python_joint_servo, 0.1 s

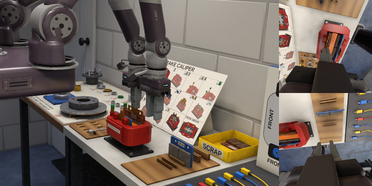R joints 1 27 36 102 0 15 -4, 396 -196 174, 0 0 -100, 6 -100 0, 28. L joints -28 47 21 86 1 27 -63, 442 -12 152, 0 -1 -100, -100 0 0, 1. Torso joints 850. Base. Camera -314 -1185 557, 53 81 -25, 84 -54 4
right.servo_j([0.016, 0.472, 0.623, 1.781, -0.005, 0.266, -0.076])
right.gripper.move(0.028)
left.servo_j([-0.482, 0.821, 0.360, 1.495, 0.013, 0.463, -1.098])
left.gripper.move(0.001)
torso.move(0.850)
base.move(0.000, 0.000, 0.000)

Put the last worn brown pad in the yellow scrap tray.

right.servo_j([-0.037, 0.482, 0.616, 1.766, -0.002, 0.278, -0.166])
left.servo_j([-0.480, 0.737, 0.340, 1.536, 0.012, 0.528, -1.098])
left.gripper.move(0.000)
